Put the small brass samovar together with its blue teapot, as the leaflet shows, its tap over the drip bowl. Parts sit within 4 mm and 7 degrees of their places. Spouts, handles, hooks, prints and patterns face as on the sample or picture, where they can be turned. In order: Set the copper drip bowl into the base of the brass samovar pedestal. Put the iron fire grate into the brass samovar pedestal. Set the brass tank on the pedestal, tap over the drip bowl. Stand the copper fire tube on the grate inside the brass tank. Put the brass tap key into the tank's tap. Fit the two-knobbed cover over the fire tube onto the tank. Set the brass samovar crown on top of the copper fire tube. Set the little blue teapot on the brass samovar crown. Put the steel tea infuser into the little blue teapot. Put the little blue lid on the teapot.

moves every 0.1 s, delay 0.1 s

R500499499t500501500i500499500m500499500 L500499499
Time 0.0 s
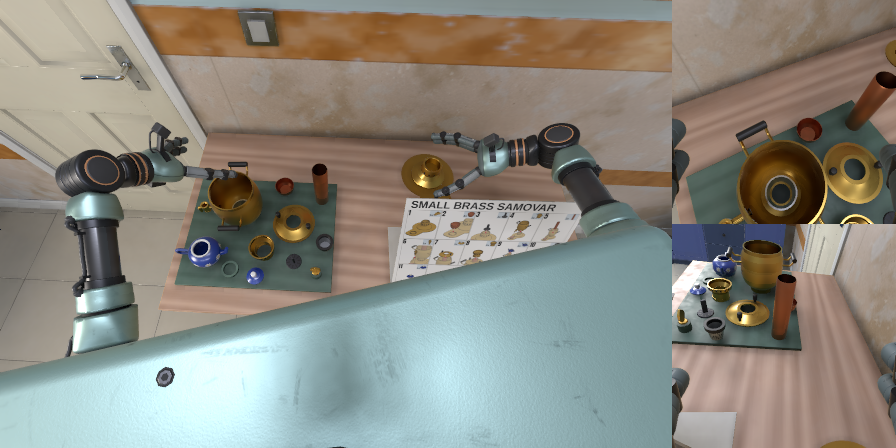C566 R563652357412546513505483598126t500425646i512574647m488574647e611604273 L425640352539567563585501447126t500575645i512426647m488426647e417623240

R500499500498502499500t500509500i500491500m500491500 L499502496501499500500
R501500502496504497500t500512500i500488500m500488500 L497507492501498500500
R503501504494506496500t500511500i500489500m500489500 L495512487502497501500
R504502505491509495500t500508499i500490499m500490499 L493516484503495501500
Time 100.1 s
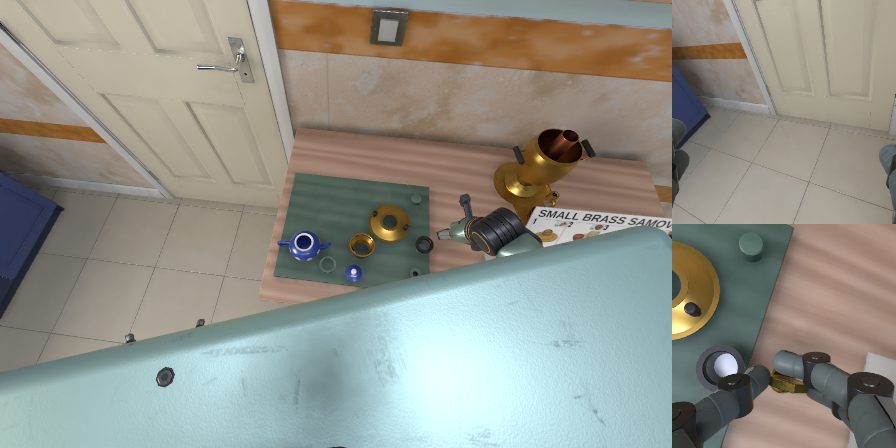C566 R581680329506591540596483523012t500482645i512501643m488522647e610606237 L398691263460541582591530530126t500575645i512426647m488426647e434603169

R534486538501497500500
R538486536500497500500
R542488531500497499500
R544490525501497499500
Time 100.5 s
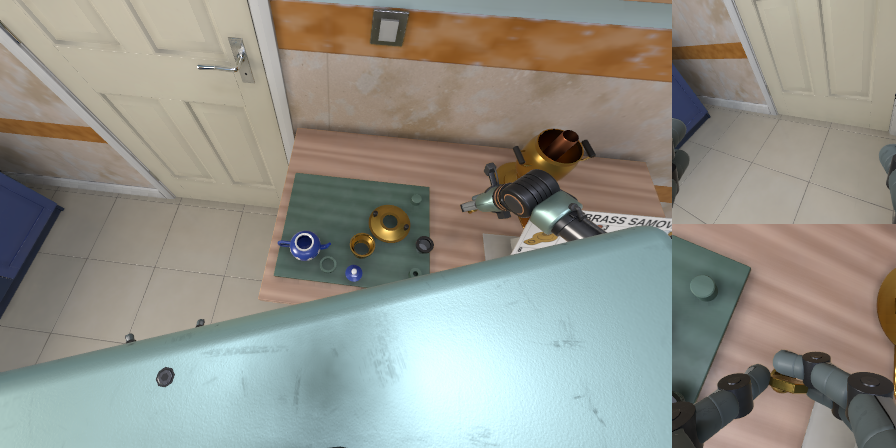C566 R596675346504591541595483527012t500482645i512501643m488522647e622595253 L398691263460541582591530530126t500575645i512426647m488426647e434603169

R547492519501497499500
R549493513
R552494508500498500500
R551495504
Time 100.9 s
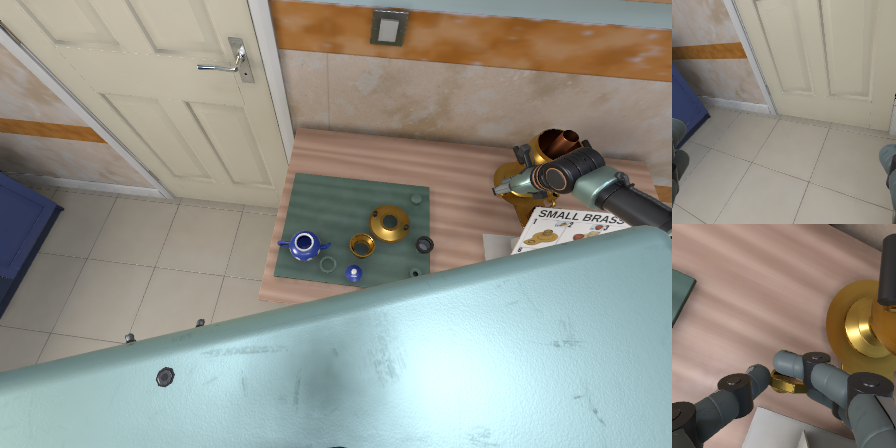C566 R617671356504591542593482531012t500482645i512501643m488522647e629583261 L398691263460541582591530530126t500575645i512426647m488426647e434603169

R553495501500499499500
R553495498
R549496497
R548496498
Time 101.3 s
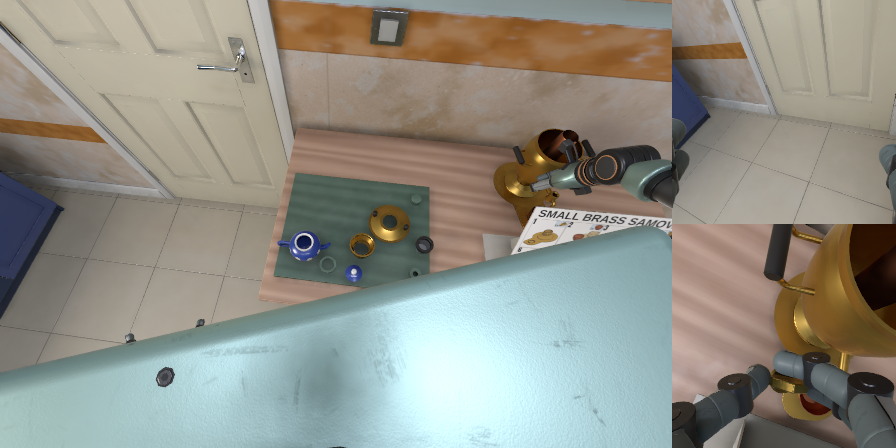C566 R638670357503591541593482533012t500482645i512501643m488522647e632575265 L398691263460541582591530530126t500575645i512426647m488426647e434603169

R546494501501500499500
R544493504
R537493508500500499500
R529494512
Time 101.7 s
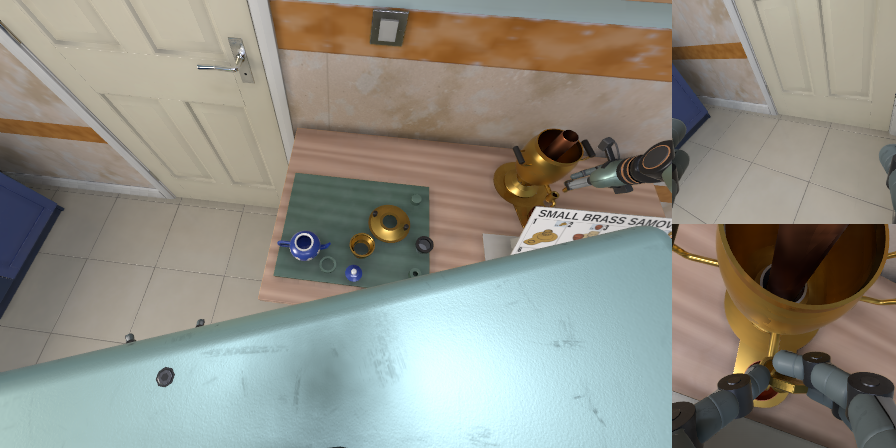C566 R661667358503591542593481533012t500482645i512501643m488522647e630578268 L398691263460541582591530530126t500575645i512426647m488426647e434603169

R519495511
R510496508
R504497503
hold
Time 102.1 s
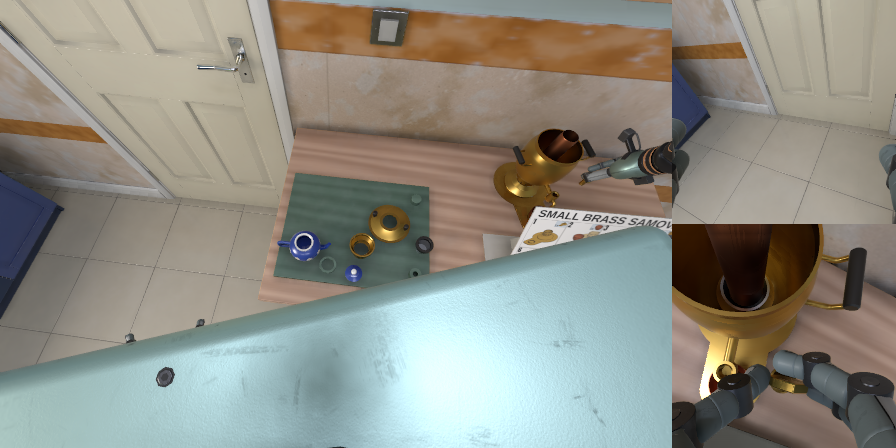C566 R670666362503591542593481533012t500482645i512501643m488522647e624584278 L398691263460542581591530530126t500575645i512426647m488426647e434603168

Rt500506498m500489496
hold
hold
R499498500
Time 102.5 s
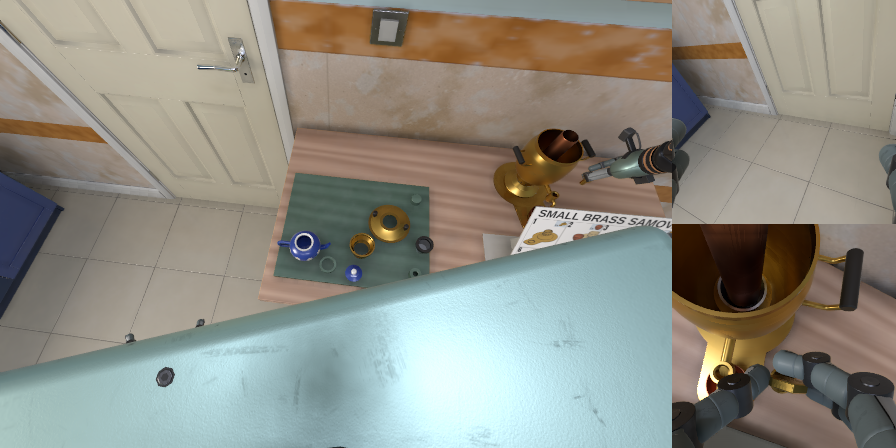C566 R671666362504591542593481533012t500482645i512501643m488521647e624585278 L398691263460541582591530530126t500575645i512426647m488426647e434603169

R499497500
R498497499500499500500
hold
R498498499500500500500
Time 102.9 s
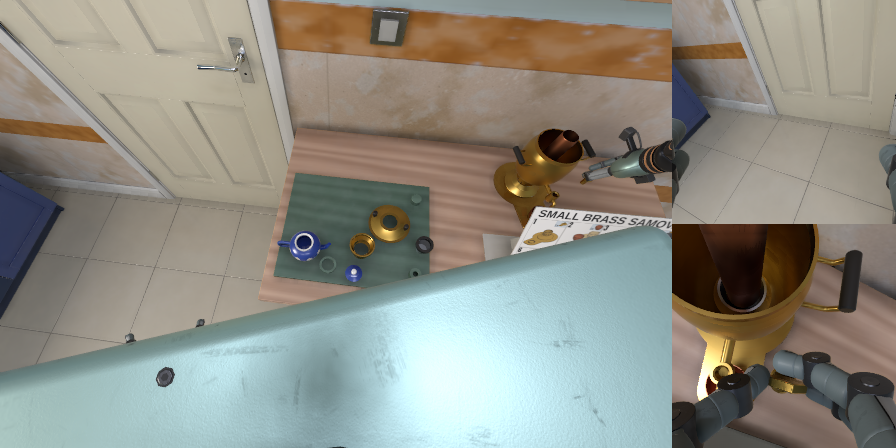C566 R671666362504591542592481533012t500482645i512501643m488521646e624584278 L398691263460542582591530530126t500575645i512426647m488426647e434603169

hold
hold
R494499497
R487500496
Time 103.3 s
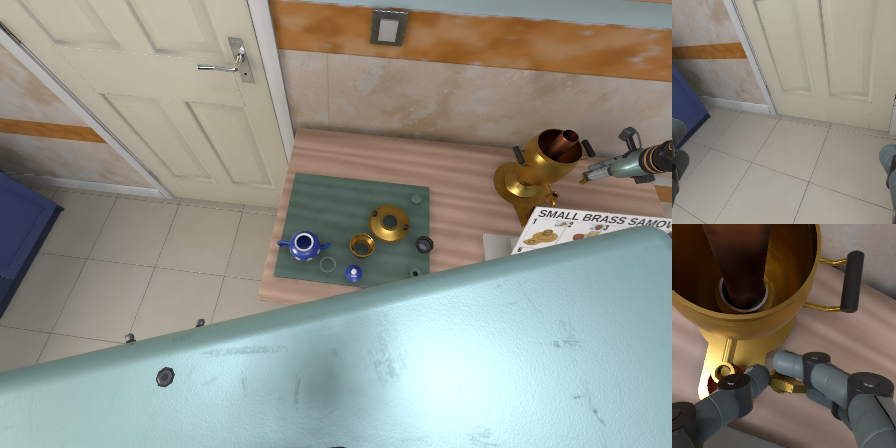C566 R671665362504591542592481533012t500482645i512501643m488521646e624584278 L398691263460541582591530530126t500575645i512426647m488426647e434603169

R480502494
R475503492
R475507492
R480510494500499500500
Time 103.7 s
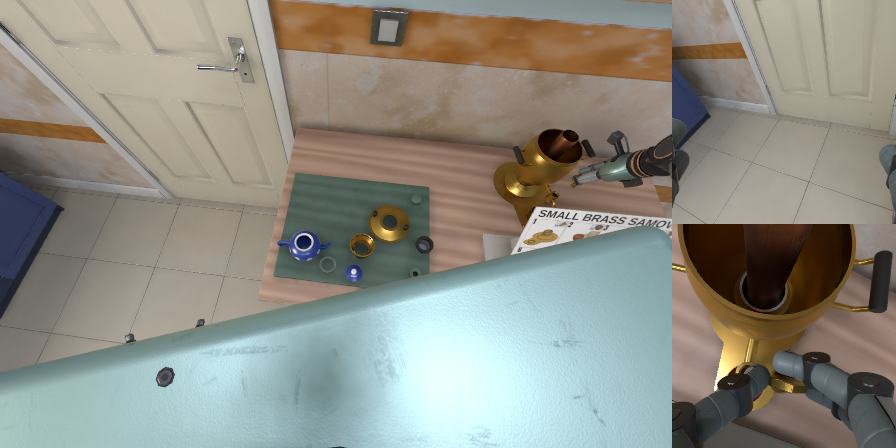C566 R663667360504591542592481533012t500482645i512501643m488521646e628581270 L398691263460541582591530530126t500575645i512426647m488426647e434603169

R487512497
R495511499
R498510500
R499510499
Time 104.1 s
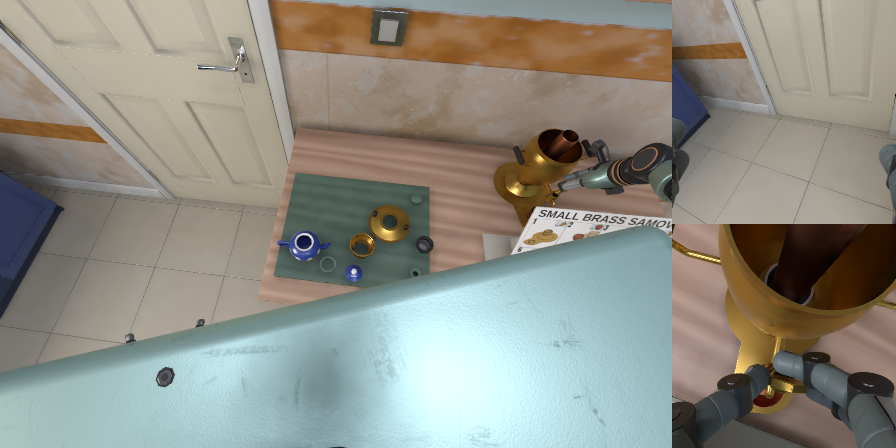C566 R658671358504591542592481534012t500482645i512501643m488521646e628584269 L398691263460541582591530530126t500575645i512426647m488426647e434603169

R499509499
R499509499500500499500
R499509500
R499507500
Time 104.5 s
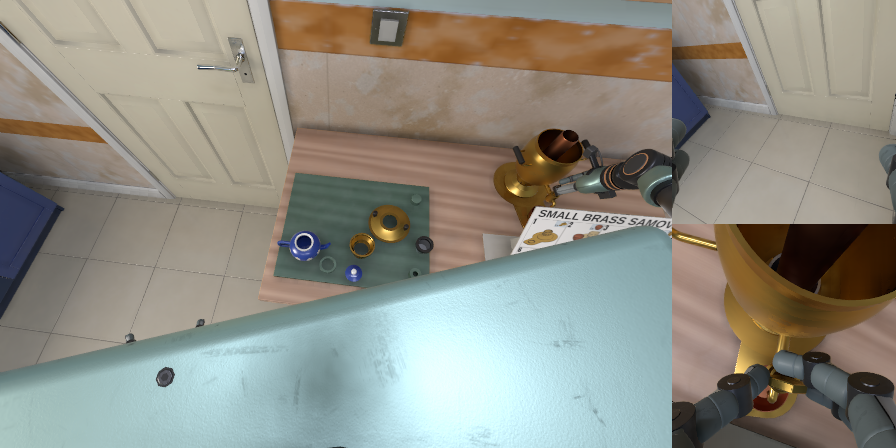C566 R658677358504591542592481534012t500482645i512501643m488521646e625588270 L398691263460541582591530530126t500575645i512426647m488426647e434603169

R499503499
hold
hold
hold
R499499500
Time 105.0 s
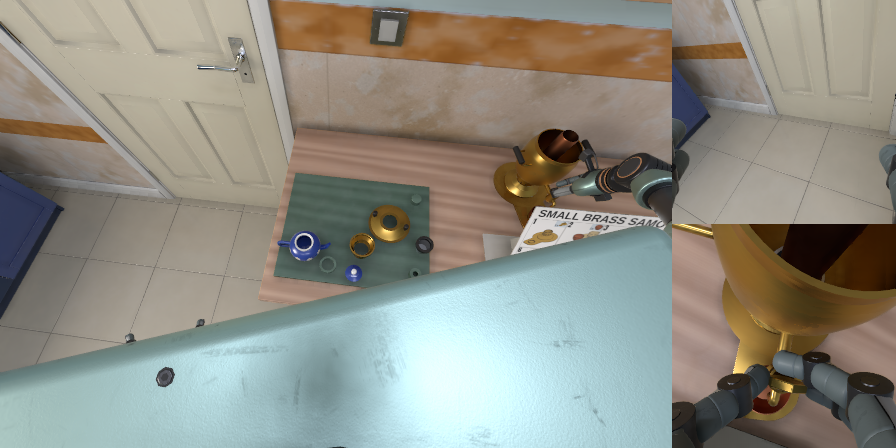C566 R658679358504591542592480534012t500482645i512501643m488521646e623590270 L398691263460541582591530530126t500575645i512426647m488426647e434603169

Rt500503499m500495498
Rt500499500m500499500
Rt500499500i500502500m500501500
Rt500498500i500503500m500503500
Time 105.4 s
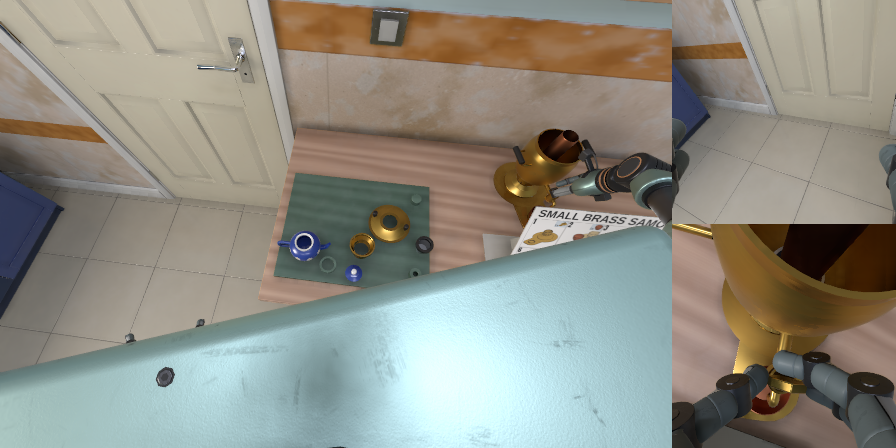C566 R658680358504591542592480534014t500480645i512501643m488522647e623591271 L398691263460542582591530530126t500575645i512426647m488426647e434603169

Rt500497500i500505501m500504500
Rt500492500i500514502m500508500
Ri500521502
Ri500519502m500502500
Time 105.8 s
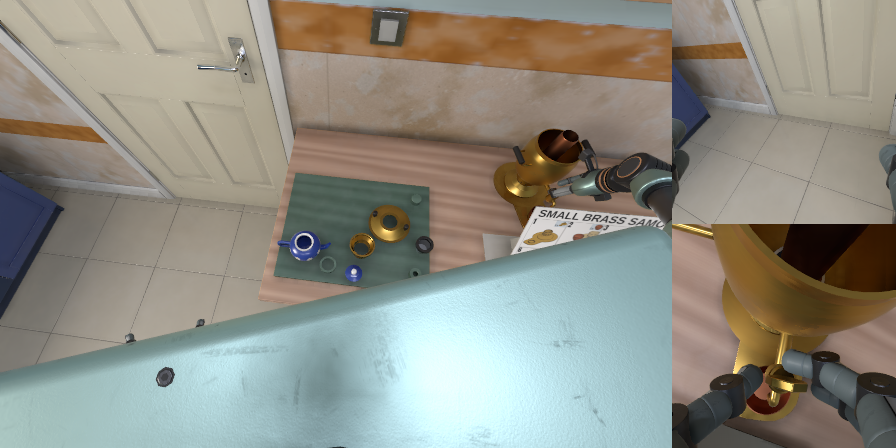C566 R658680358504591542592480534027t500475645i512510645m488528647e623591271 L398691263460541582591530530126t500575645i512426647m488426647e434603169

Rm500498500
Ri500506501
R499494499
R499486499
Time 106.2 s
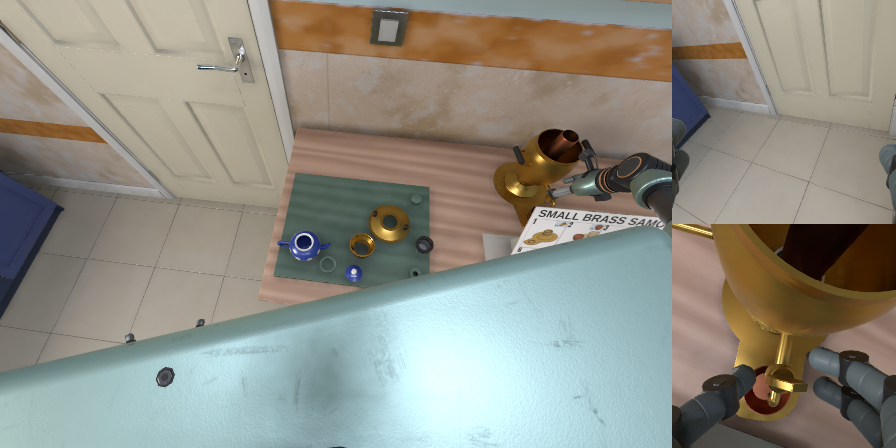C566 R657679358504591542592480534038t500472645i512525646m488528647e623591271 L398691263460541582591530530126t500575645i512426647m488426647e434603169

R499478499499500500500t500505500i500495500m500495500
R497471498499498501500i500495500m500495500
R492474496498496502500t500505500i500495500m500495500
R487481494498495503500t500505500i500496500m500495500
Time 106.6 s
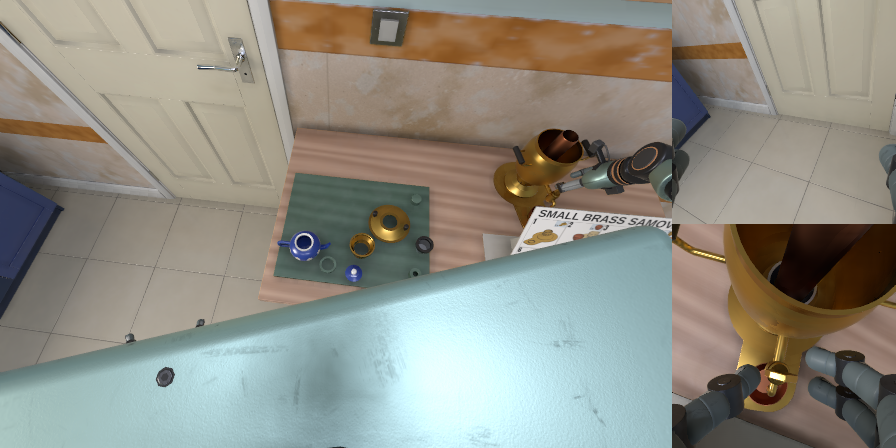C566 R657670358503591541591481536030t500476645i512522647m488523647e628582268 L398691263460541582591530530126t500575645i512426647m488426647e434603169

R488491494498496502500t500503499i500498499m500497499
R494496497t500502500i500498500m500497500
Rt500502499i500498499m500498499
Rt500501500i500499500m500499500
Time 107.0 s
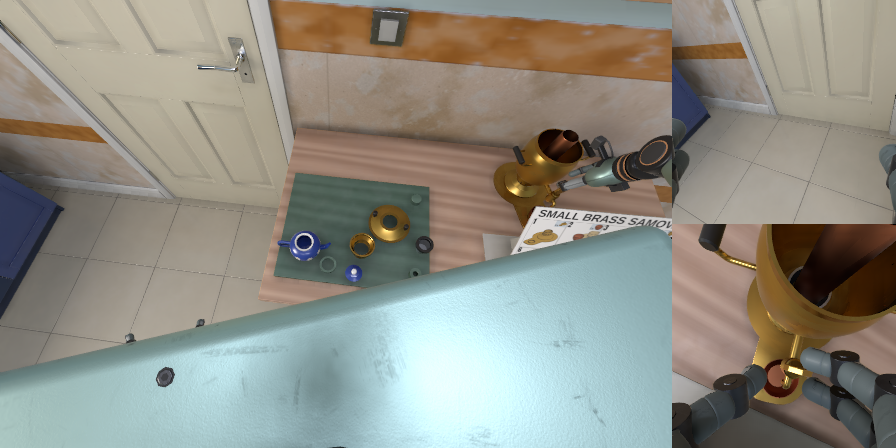C566 R653666356499592539590484540023t500480645i512519646m488520646e632574268 L398691263460541582591530530126t500575645i512426647m488426647e434603169

Rt500502500i500499500m500498500
Rt500505499i500497499m500496499
Rt500501500i500500501m500499500
R499499499t500498501i500501501m500501501
Rm500502501
hold
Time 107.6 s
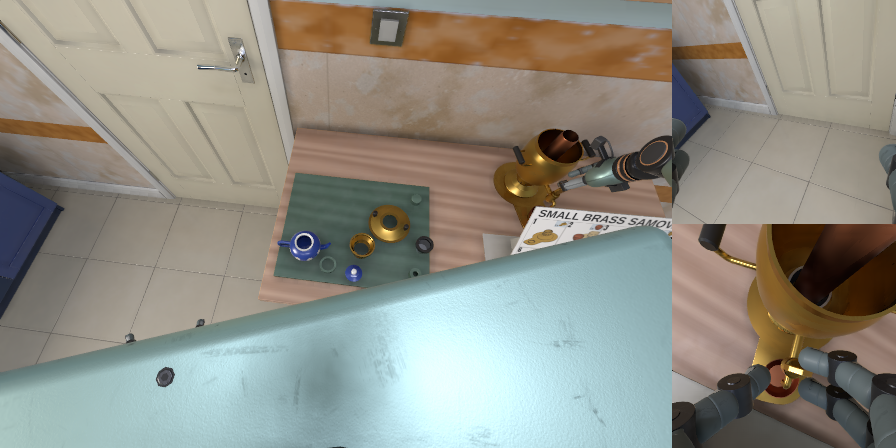C566 R653666356499592538590484540020t500481645i512518647m488518647e632574267 L398691263460541582591530530126t500575645i512426647m488426647e434603169

hold
R489501498500496501500
R477502498500493501500
R466502500501490501500
R457503502502487502500
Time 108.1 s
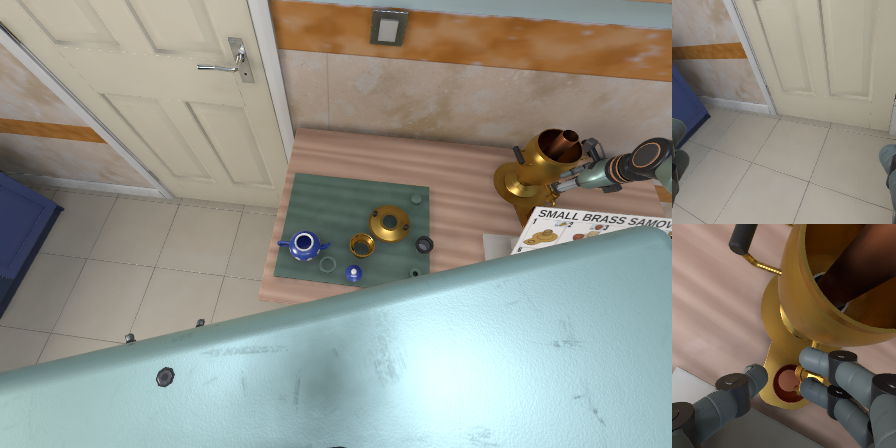C566 R647667356495592538587485547021t500480646i512519647m488518647e632573267 L398691263460541582591530530126t500575645i512426647m488426647e434603169

R451503504502485503500
R451503505502485503500
R450503504502486504500
R450503502502486505500
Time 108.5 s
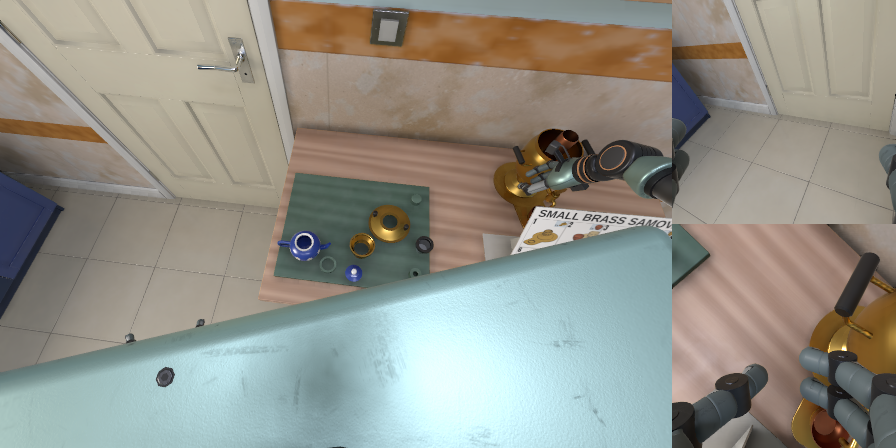C566 R626669357483591539575487564021t500480646i512519647m488518647e631577265 L398691263460542582591530530126t500575645i512426647m488426647e434603169

R451504499502486504500
R450506497502487504500
R451507494502488505500
R451509492501488505500
